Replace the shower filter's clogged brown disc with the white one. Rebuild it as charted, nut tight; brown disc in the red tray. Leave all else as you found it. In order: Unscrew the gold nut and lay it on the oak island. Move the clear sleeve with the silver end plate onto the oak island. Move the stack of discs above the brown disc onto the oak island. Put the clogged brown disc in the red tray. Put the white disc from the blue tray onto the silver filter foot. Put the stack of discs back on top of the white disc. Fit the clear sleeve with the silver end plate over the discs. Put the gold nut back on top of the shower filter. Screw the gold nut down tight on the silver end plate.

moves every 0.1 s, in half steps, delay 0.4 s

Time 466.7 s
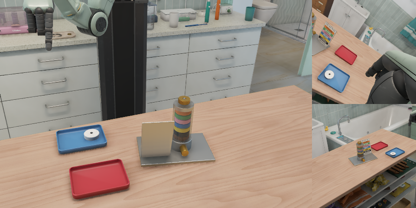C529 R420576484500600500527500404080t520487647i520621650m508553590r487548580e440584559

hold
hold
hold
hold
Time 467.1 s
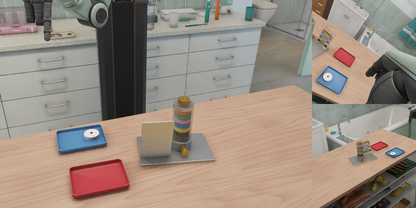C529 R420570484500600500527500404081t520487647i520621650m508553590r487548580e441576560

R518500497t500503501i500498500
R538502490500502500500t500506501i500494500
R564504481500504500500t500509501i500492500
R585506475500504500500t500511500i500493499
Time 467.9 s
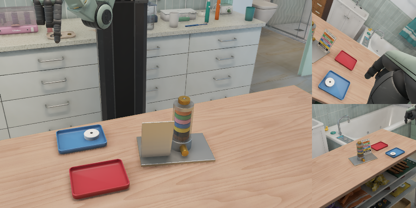C529 R431571481500600500525500403068t520495649i520612650m508553590r487548580e446577559

R602506472t500511500i500489500
R602506472498504499500t500511500i500489500
R603508470498506499500t500510500i500495500
R602508472t500498500i499500500
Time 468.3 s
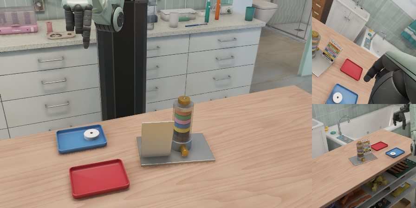C529 R453573474500600500522501402050t520508649i520601650m508553590r487548580e457579558

R602508472498504499500t500507499i500490498m500500498r500500498
R602508472498506499500t500499500i500498500m501500500r500500499
R602506472t500504500i500499500m500500501
R602506472499504498500t501510499i501492499m500500499r500500499
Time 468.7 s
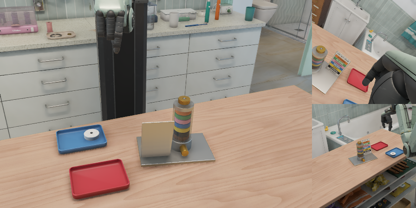C529 R476575468499600500518501402032t520521649i520591650m508552590r487548580e469579556

R598508472501506498500t500501500i500501500m499500500r500500501
R589506474500504500500t500499500
R568504480498502499500t499496501m500500501
R545502488
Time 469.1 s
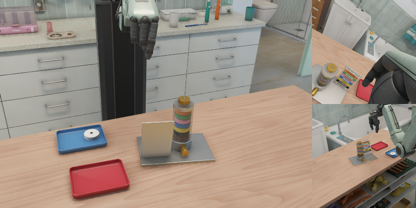C529 R499576461499600500515500401029t520522649i520588650m508552590r487548579e480578553

R520502495
hold
hold
hold
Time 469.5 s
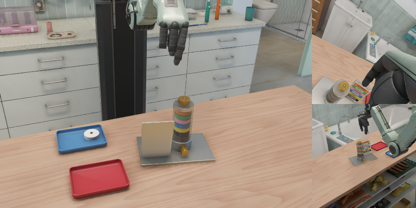C529 R517578456500600501512501401028t520523649i520588650m508552589r487548580e489574550

R500500500
R501502498500506500500
R504504495500514500500
R507508492500528500500
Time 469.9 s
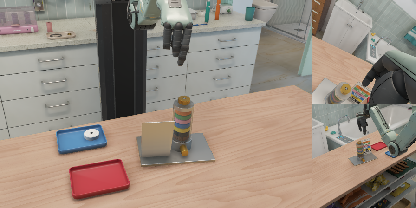C529 R518578456500600500512500401028t519523649i520589650m508552589r487548580e491574550

R510512486500542500500
R512516481499552502500
R513518479499558502500
R514520479499562502500
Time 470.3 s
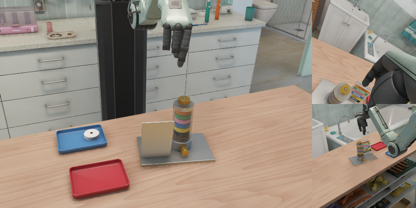C529 R519579455500600500504500400028t519523649i520589650m508552589r487548580e491574550

R514520479499564502500
R512520481500564500500
R511522484500562500500
R508524488499560502500
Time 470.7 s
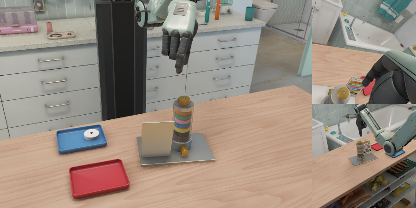C529 R521582451500600500463500407028t519523649i520589650m508552589r487548580e498571548

R505524491498556501500
R504520495498546499500
R501514498500532500500
R500506500500518500500
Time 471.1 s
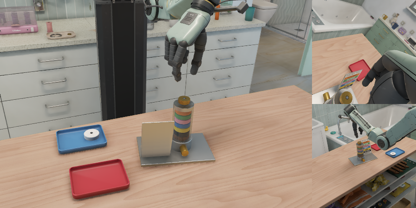C529 R524587447500600501424501435028t519523649i520589650m508552589r487548580e506563542

R499502502
hold
R500500500500500500500
hold
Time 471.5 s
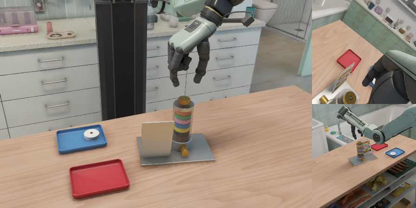C529 R524592446500600500408500462028t519523649i520589650m508552589r487548580e511555536

hold
R499512498t500502499i499498500
R497526495t500506499i500497500r500500499
R496538493t500502500i499500500r499500500
R497540491t500501500i500499500r499500500
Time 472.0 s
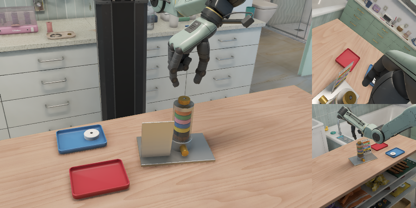C529 R524592446500600500407500463028t519523649i520589650m508552589r487548580e512554535

R496536493t500498500r500500501
R499530498t500499500r501500500
R500524500
R499520502
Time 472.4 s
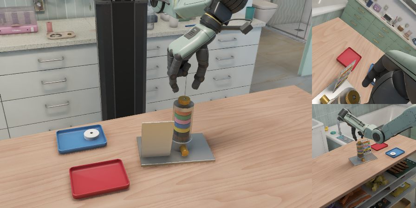C529 R524597445500600500407500463023t520527648i520587650m508552589r487548579e511554535

R500512500
hold
hold
hold
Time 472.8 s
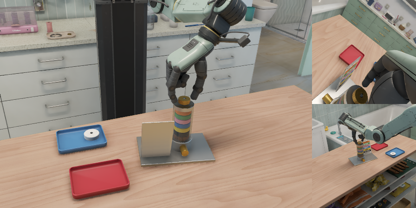C529 R523604444500600500407500463025t519526649i520587650m508552589r487548580e511554535

Rt500503500i500497500
R500500500500498500500t500505500i500496500
Ri500496500
R498500501500498500500t500504500i500495500
R498500501500496500500t500504500i500495500
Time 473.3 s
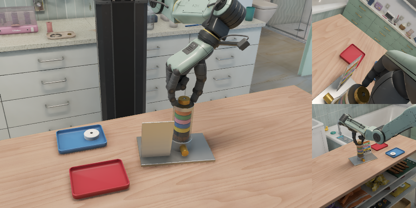C529 R523605444500600500407500463025t519526649i520587650m508552589r487548580e511555536

R500500500500494500500t500504500i499500500
R500500500500492500500t500503499i500496499
R500500500500488500500t501509498i502490498m500500497r500501497
R498498499500480500500t501515496i503484496m500500496r500500496
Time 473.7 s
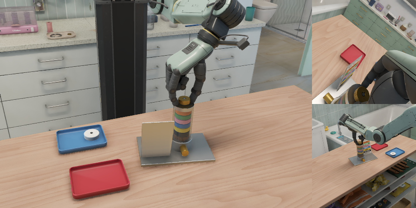C529 R523605444500600500408500462018t520530649i520583650m508552589r487548580e510555536

R500498500500472500500t501516496i503483496
R500498500500468500500m500500496r500500497
R500496500500468500500m500500496r500500497
R500496500500476500500m500500496r500500497
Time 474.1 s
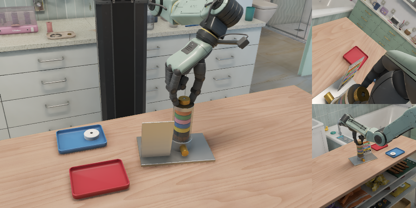C529 R523605444500600500411500454018t520531649i520583650m508552588r487549578e509557538

R498496499500484500500m500500496r500500497
Rt500514496i501487496m500500496r500501497
Rt500516496i501487496r500501497
Rm500501497r500501497
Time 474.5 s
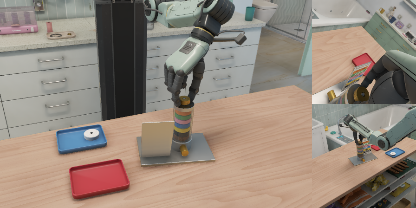C529 R523605444499600500424500435018t521530649i521582650m508552583r487549574e506564542

hold
R499498502500498500500m500501498r499501498
R500498500500486500500
R500500500501472498500
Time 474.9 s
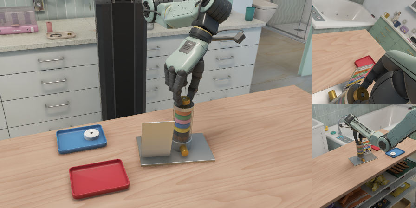C529 R523605444499600500428500431013t520533648i521577649m508552578r487549570e505565544

R500500500501452498500i502487497r500501499
R498500499500436500500
R498500499498430499500
R500500500499430498500
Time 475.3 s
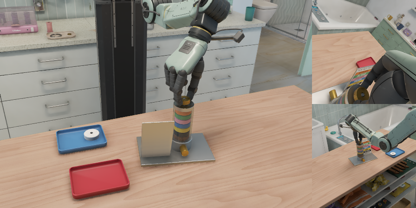C529 R524605444499600500433500426013t520533648i521577649m508554576r486551568e504566544

R500500500501430498500
R498500499500430500500
R500500500501430498500
R500500500501432498500
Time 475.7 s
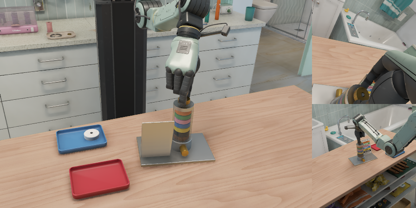C529 R524605444499600500475500403013t520533648i521578649m508554576r486551567e497572550

R501500498501430498500
R501500498501432498500
R501500498501448498500
R501500498502468499500
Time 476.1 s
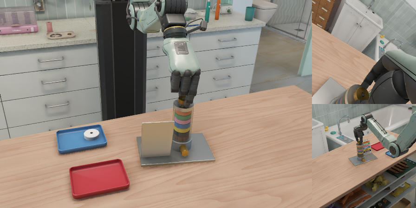C529 R524605444499600500528500404013t520533648i521578650m508554576r486551567e490575551

R500500500502484499500
R500500500
hold
hold
